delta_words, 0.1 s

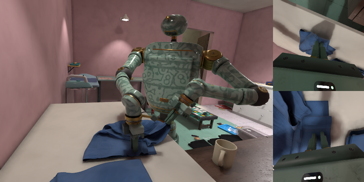R 16 369 532, 9 100 2, 33 0 -95, 15. L 178 293 652, -51 86 6, 32 25 -92, 3. Base. Camera 1227, 2 22 97, 100 -7 0

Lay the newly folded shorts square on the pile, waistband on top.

R left 6 down 1 near 2 L right 0 open 3 B500500500
